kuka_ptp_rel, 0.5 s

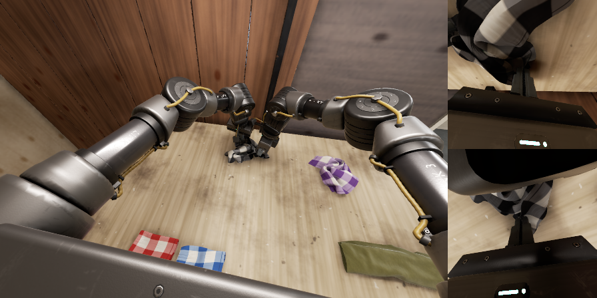R joints 88 1 -117 57 -58 16 75, 626 -58 845, 2 14 -99, 97 -24 -1, 2. L joints 86 -8 -126 40 -51 13 -47, 703 38 844, 26 -7 -96, 27 96 0, 2. Torso joints 755. Base. Camera 126 14 1446, 63 12 -77, 18 -98 0

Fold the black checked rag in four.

R: PTP_REL {A1 3.34, A2 1.59, A3 1.33, A4 3.58, A5 -2.54, A6 0.53, A7 -0.38}
L: PTP_REL {A1 4.22, A2 2.40, A3 1.45, A4 5.74, A5 -2.70, A6 0.76, A7 -0.96}
L: GRIP(0.0)
